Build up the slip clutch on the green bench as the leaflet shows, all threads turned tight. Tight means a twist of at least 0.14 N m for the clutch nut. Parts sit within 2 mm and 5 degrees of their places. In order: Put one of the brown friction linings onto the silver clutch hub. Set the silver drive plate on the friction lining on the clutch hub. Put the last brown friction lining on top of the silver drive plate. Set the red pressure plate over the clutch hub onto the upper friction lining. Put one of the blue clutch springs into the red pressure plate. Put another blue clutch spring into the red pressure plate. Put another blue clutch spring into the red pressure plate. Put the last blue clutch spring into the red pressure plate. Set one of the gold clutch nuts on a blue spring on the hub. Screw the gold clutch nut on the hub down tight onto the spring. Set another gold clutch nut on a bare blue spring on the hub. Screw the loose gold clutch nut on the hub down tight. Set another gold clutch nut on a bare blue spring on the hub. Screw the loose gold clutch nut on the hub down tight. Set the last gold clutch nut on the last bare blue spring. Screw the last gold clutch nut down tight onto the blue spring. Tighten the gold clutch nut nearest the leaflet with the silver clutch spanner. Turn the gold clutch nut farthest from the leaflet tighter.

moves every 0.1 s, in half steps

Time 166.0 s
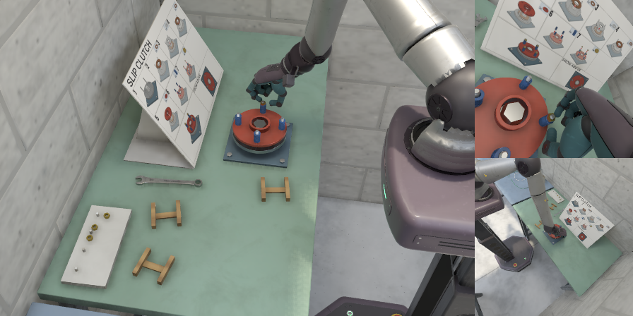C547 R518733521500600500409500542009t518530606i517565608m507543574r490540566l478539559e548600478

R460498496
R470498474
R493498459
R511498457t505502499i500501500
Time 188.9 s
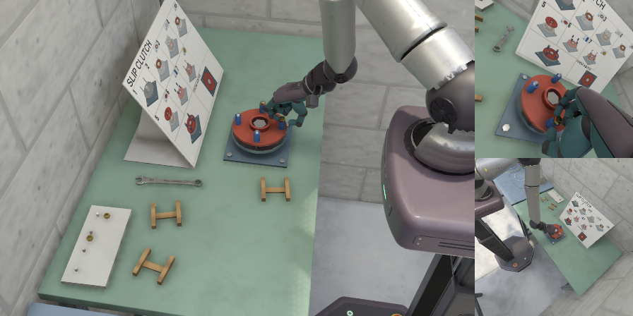C547 R530731499499600499409500542010t518530606i518567608m506543574r490540566l479539560e541596471

R490500541i499497500
R466500524i500496499
R458498497
R466498475i500499499
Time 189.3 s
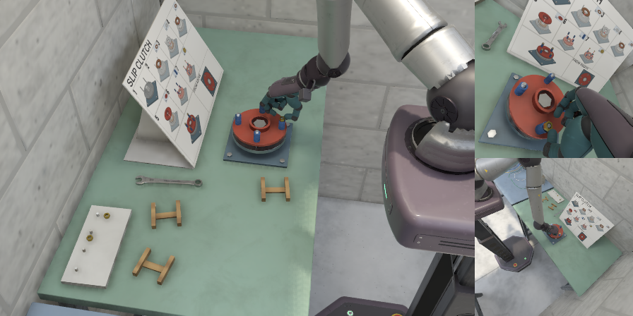C547 R526731504500600499410501544010t515528607i518564608m506543574r490540566l479539560e541596471

R480498472t502501500
hold
Rt506503498
hold
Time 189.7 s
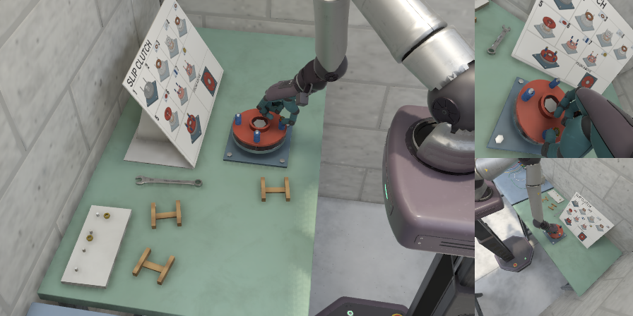C547 R524731501500600499410500543011t519527607i518564607m506543574r490540566l479539560e539596470

hold
Rt500503498
Rt499503499
R509498494
R524498480
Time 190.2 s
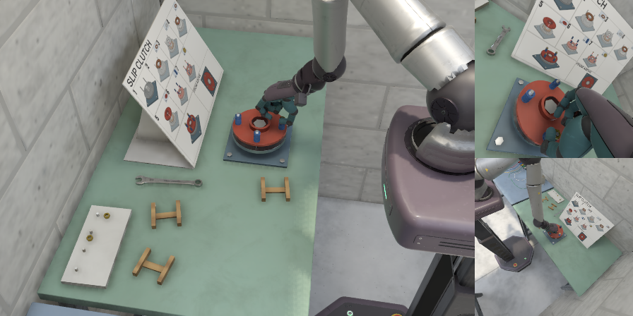C547 R524731501500600499410500543009t520529606i518564607m506543574r490540566l479539560e539596469

R539498479t498502500
R549498491t498500500
R539498512t499499501
R521500532
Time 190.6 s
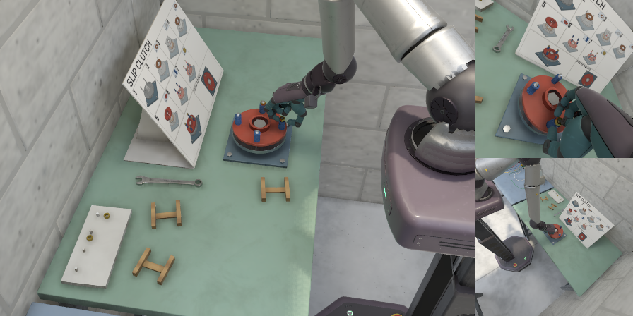C547 R529731499499600500410500543009t518531606i518567608m506543574r490540566l479539560e541596470

R503502542t500498501i500497500
R478502533t500499500
R461500508
R459498482
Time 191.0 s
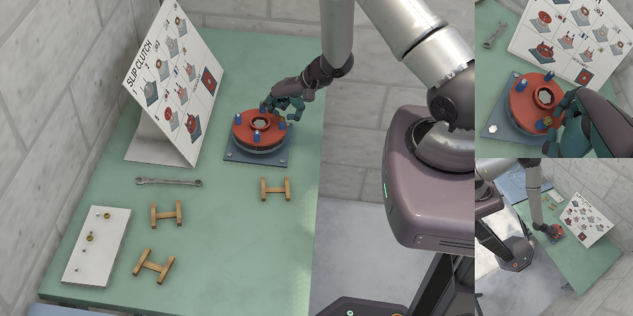C547 R529731505500600499410500543009t518529606i518565608m506543574r490540566l479539560e541597471

R480498465e475498479
R503498456
R523500464t505503499
R542500487
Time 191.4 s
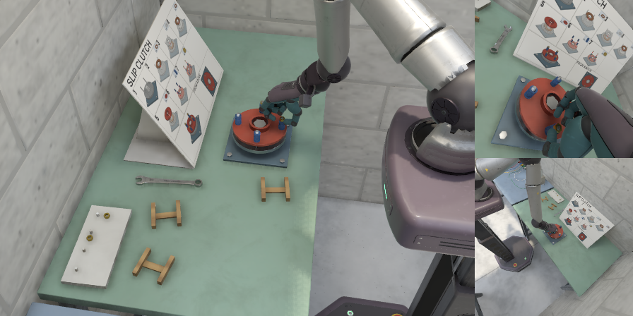C547 R527731499500600500410500543010t517529606i518565608m506543574r490540566l479539560e539596469

R541500512t500501500
R523498532t499500500
R499498541
R477500534i500496498
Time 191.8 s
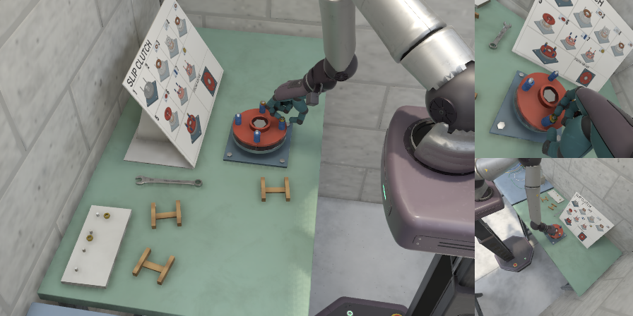C547 R530731503500600500410500543010t518530606i518566609m506543574r490540566l479539560e541597471

R461500510
R462500484
R482498465
R505498456
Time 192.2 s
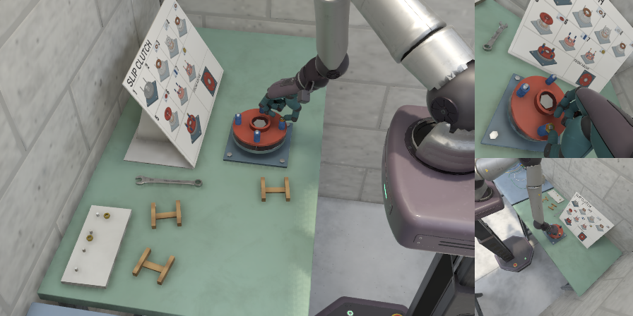C547 R526732504500600499410501544011t514527607i518564607m506543574r490540566l479539560e539597470

R525498462t505503499
R542498487
R539498512t501500500
R521498532
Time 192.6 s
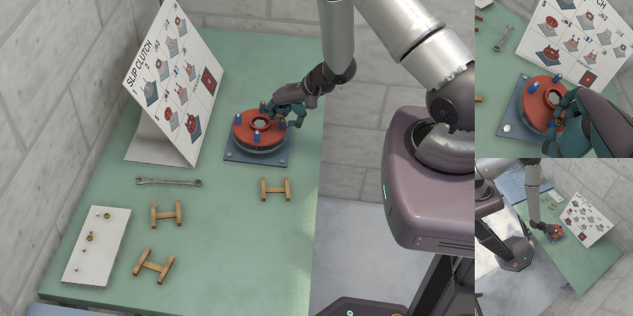C547 R529731499499600499410500543009t518530606i518566608m506543574r490540566l479539560e540596470

R501500543t499499500i499499500
R479502537t499500500i499497500
R461500510i500498500
R462498484i500499500
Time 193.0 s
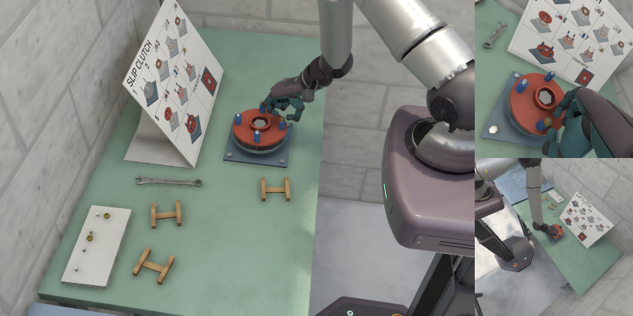C547 R527732505500600499410500543010t517529606i517565608m506543574r490540566l479539560e540597471

R483498467
R505498456
R525498462t505502499
R542498485t503502499
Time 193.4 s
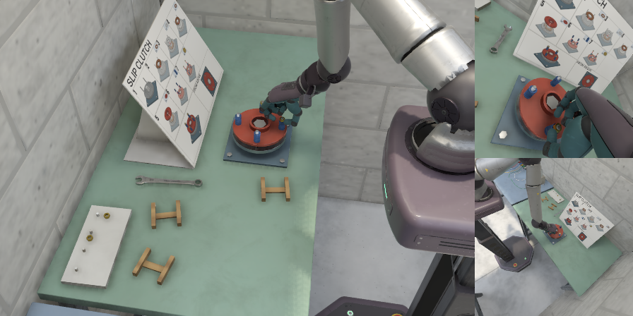C547 R527732499500600499410500543010t517529607i517565608m506543574r490540566l479539560e539596469

R539500512t501501500
R521500532
R501500543t499500500
R479500535i500496499
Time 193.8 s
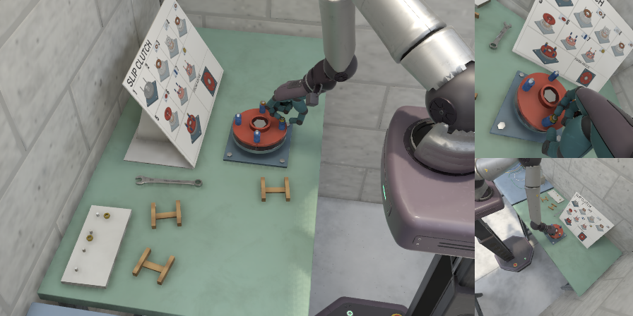C547 R530732502500600500410500543010t518530607i517566608m506543574r490540566l479539560e541597471

R461500510i500497499
R462498484i500499500
R482498465
R505498456
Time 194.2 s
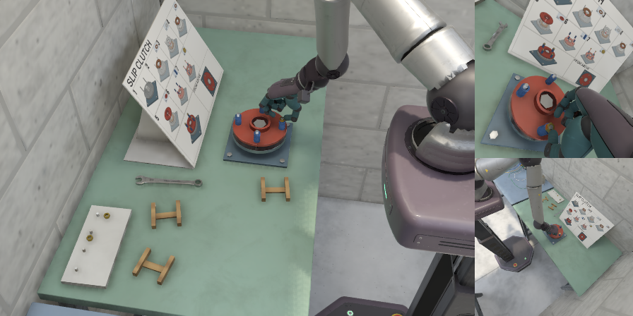C547 R526732503500600499410501544011t514528607i517565608m506543574r490540566l479539560e539597470

R523500462t505502499
R540500485
R539498512t501500500
R523498532
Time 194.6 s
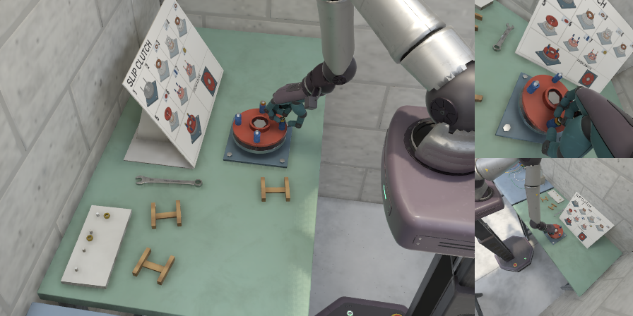C547 R530732499500600499410500543009t518530606i518566609m506543574r490540566l479539560e540597470

R500500539t499500500i500499499
R477500536i500497499
R465500520
R473498506
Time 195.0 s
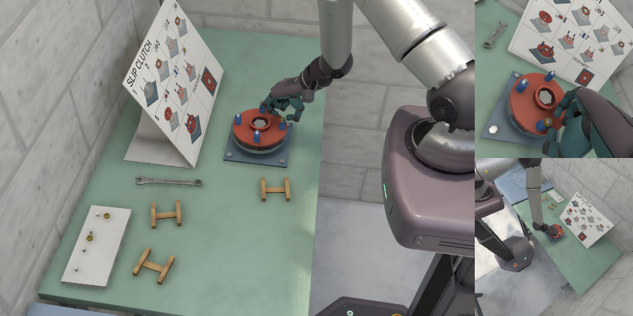C547 R528732505500600499410500543009t517530606i518565608m506543574r490540566l479539560e541597471

hold
R495498497
hold
Rt502502499
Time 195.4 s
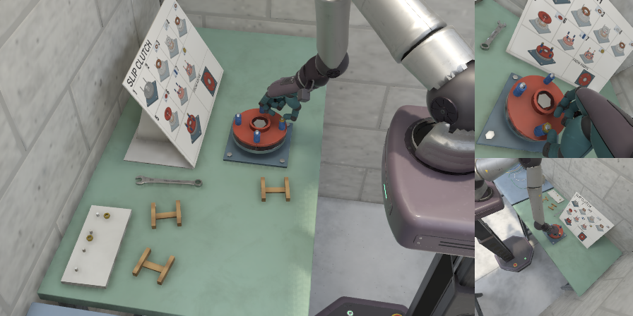C547 R526732505500600499410500543011t516528607i518565608m506543574r490540566l479539560e540597471

hold
R497498495
R492498481t503503499e483498487
R487498468e478496482
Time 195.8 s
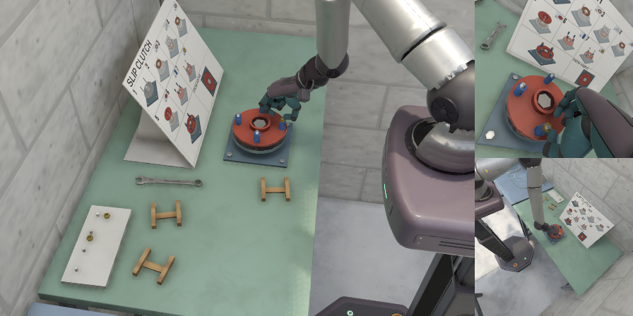C547 R526732505500600500410500543011t516528607i518565608m506543574r490540566l479539560e540597471

R499498457
R515498454t506503499
R531498471t506504499
R545500499t501501500
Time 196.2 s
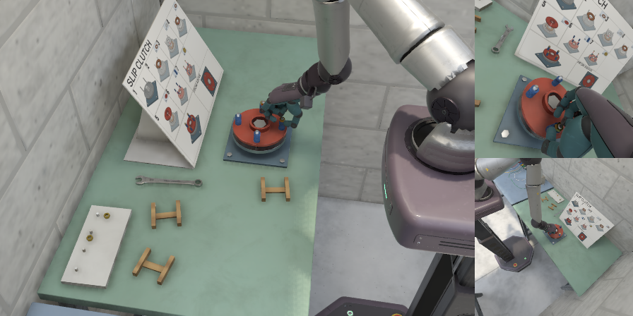C547 R527732498500600499410500543008t520531606i518565608m506543574r490540566l479539560e538597469

R532500524t498499501
R512500538
R490500541t498499500
R469500527
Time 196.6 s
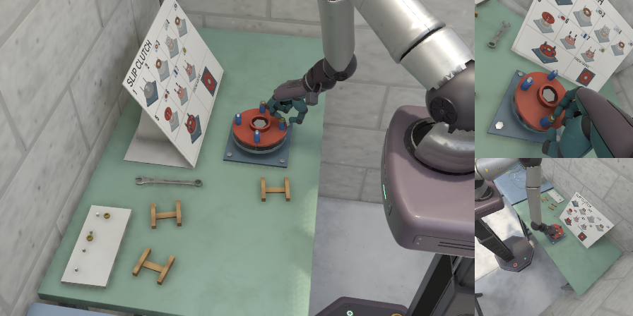C547 R530732503500600500410500543009t518530607i518565608m506543574r490540566l479539560e540598471

R458498497
R470498474
R495498458
R515500456t505501500
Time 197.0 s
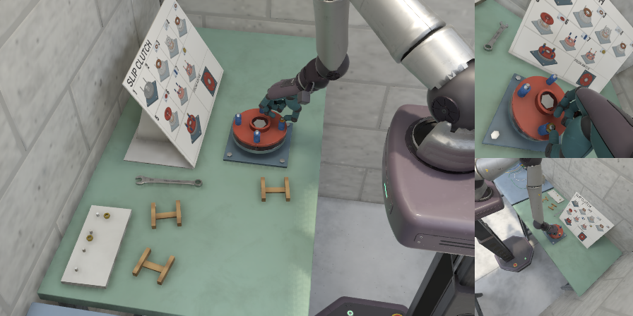C547 R526732502500600499410500543010t513528607i518565608m506543574r490540566l479539560e538597470

R531500471
R542500497t503501500
R532498524t500500499
R512498538
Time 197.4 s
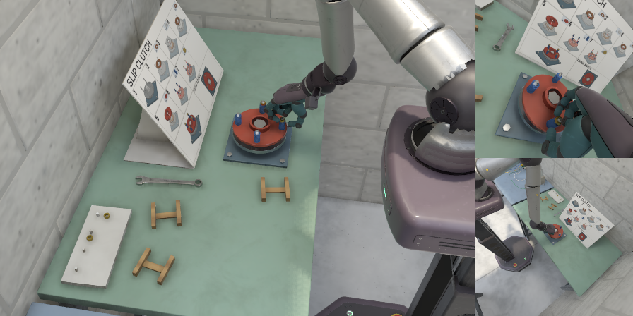C547 R530732499499600500410500543011t519530607i518568609m506543574r490540566l479539560e539597470

R490500537t499500500
R466500522i500496498
R458498495i500499499
R470498474
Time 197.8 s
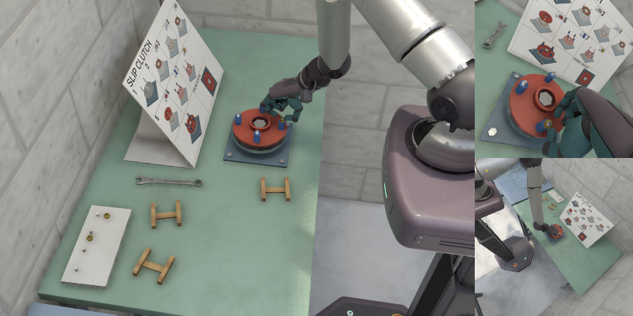C547 R527732505500600499410500543010t517529606i518565608m506543574r490540566l479539560e539598471

R494498460
R513500456
R532500470t506502499
R544500497
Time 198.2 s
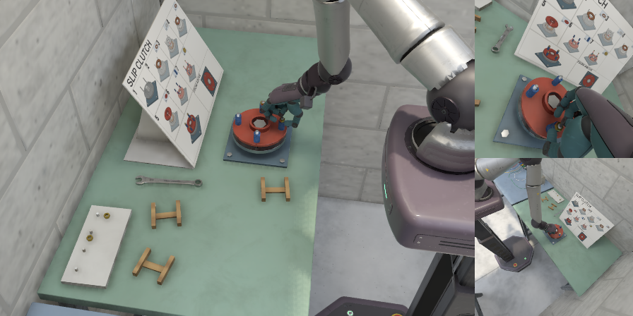C547 R527732499500600499410500543010t517529607i518565607m506543574r490540566l479539560e538597469

R532500524t501500500
R512500538t499500500i500499500
R491500543
R471500529i499497500
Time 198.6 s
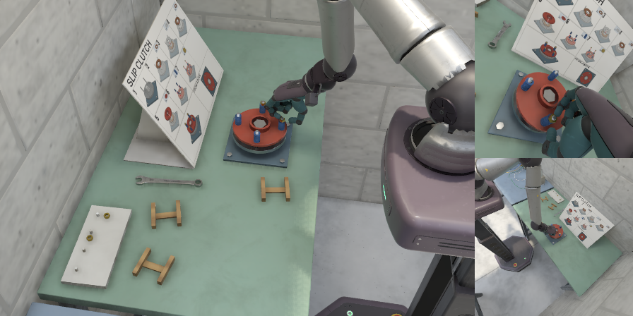C547 R530732503500600500410500543009t518530606i518566608m506543574r490540566l479539560e540598471

R459500499
R468498474i500499500
R492498461
R513500456t504502499
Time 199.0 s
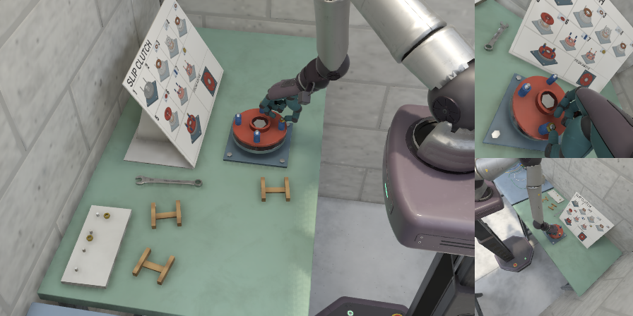C547 R526732502500600499410500543011t514528607i518565608m506543574r490540566l479539560e539597470

R531502473t505502499
R545500499e508506509
R532500524t501500500e511506512
R512500538t499500500
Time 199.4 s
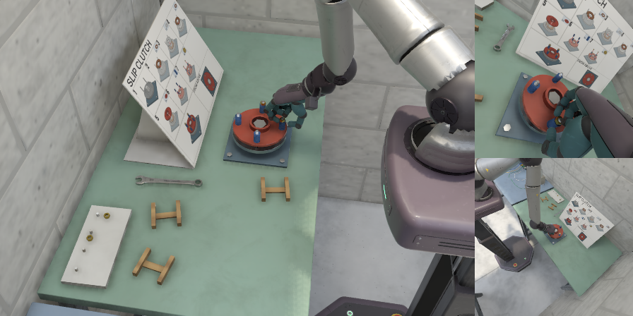C547 R529732499499600499409500543010t519530606i518568609m506543574r490540566l479539560e539598470

R490500541
R469500525
R460498496
R470498474
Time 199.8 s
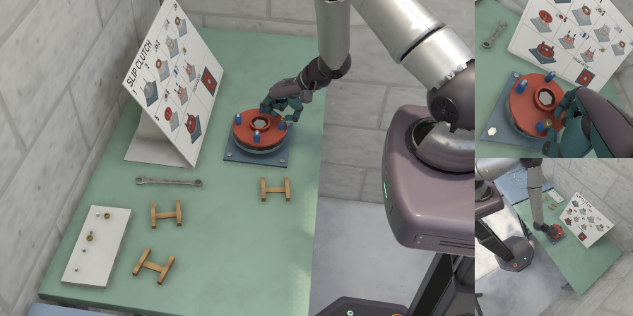C547 R527732505500600499410501543010t516529607i518565608m506543574r490540566l479539560e539598470

R493498459
R511500455t505501499
R514498479t506502499
R516498509
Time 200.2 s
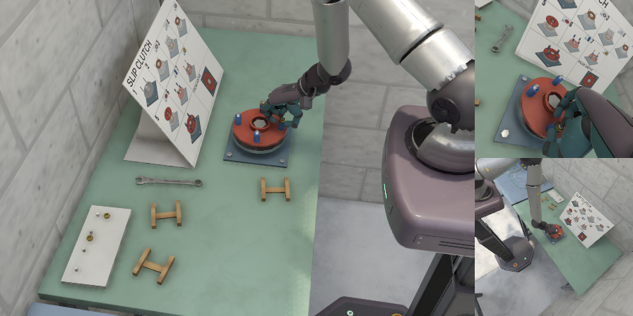C547 R527732499500600500410500543010t518529606i518565608m506543574r490540566l479539560e537598469

R510498518t500501500
Rt499500500
R503498503
hold
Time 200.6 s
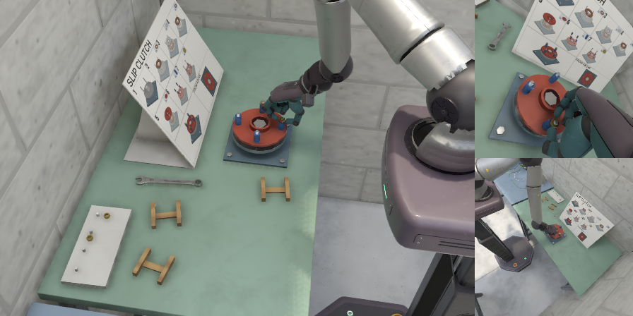C547 R528732501500600499410500543009t518530606i518565608m506543574r490540566l479539560e538598470

hold
hold
R485484487502500502500t500499500i500501500
R465472473505500505500
R433466447514498515500
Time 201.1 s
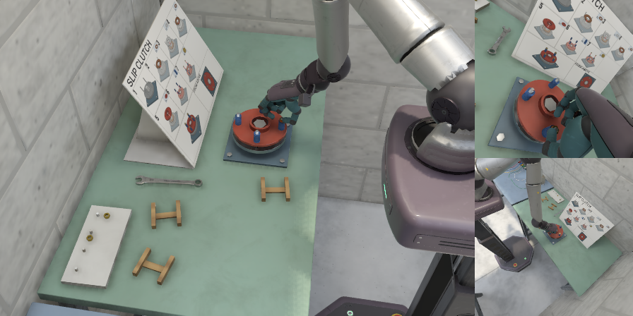C547 R524730499498600501410498543010t518529606i518566608m506543574r490540566l479539560e537596468

R410472425520496526500
R391476413526494533500
R384480406528494535500
R380482407525494531500
